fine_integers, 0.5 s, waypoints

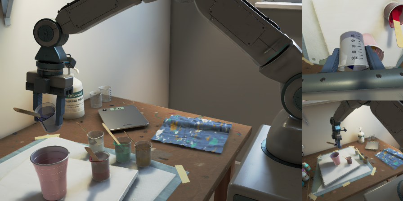R 651 242 208, 3 17 -99, -97 -22 -7, 52. Camera 35 798 562, 45 -82 -36, -88 -48 0
65084,24245,20798,-23363,18638,1249,5208

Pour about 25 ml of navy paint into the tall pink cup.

61782,24614,18189,-24692,19510,-3045,4989
